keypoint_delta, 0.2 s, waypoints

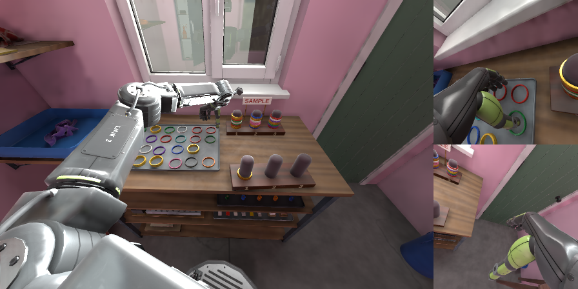R 520 155 162, 0 100 0, 39 0 92, 96, tips 15 -12 123, 21 106 124, 4 106 125, -13 107 122, -28 104 102. L -23 422 624, 0 100 -1, 55 -1 -84, 74, tips 15 -2 124, 21 -91 126, 4 -92 125, -12 -92 122, -28 -93 108. Base. Head 23 43. Camera 510, 0 68 73, 100 0 0

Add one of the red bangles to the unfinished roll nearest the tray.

R500500500 L491534523499501508500500497t500500500i500500500m500500500r500500500l500500500 B500500500
